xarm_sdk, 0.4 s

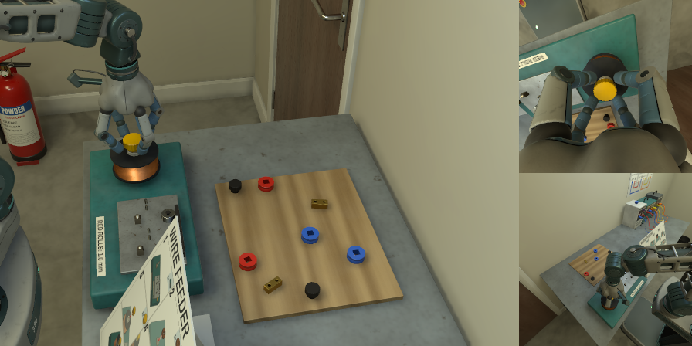R 371 329 141, 0 0 -100, 89 47 0, 46, tips 0 -33 157, 33 0 158, 0 32 158, -33 0 158. Base. Camera 397 -698 959, 17 72 -67, 98 -21 2
arm.set_servo_cartesian([371.3, 329.0, 140.6, 179.9, -0.2, 117.7])
arm.set_gripper_position(245)
arm.move_thumb(0.0, -33.0, 157.3)
arm.move_index(32.6, 0.0, 157.8)
arm.move_middle(0.0, 32.3, 157.9)
arm.move_ring(-32.8, 0.0, 157.7)
base.move(0.0, 0.0, 0.0)

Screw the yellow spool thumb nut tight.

arm.set_servo_cartesian([371.9, 328.7, 139.6, 180.0, -0.2, 168.2])
arm.set_gripper_position(246)
arm.move_thumb(0.0, -32.5, 157.4)
arm.move_index(32.7, 0.0, 157.8)
arm.move_middle(0.0, 32.4, 157.9)
arm.move_ring(-32.2, 0.0, 157.7)
base.move(0.2, 0.0, 0.0)
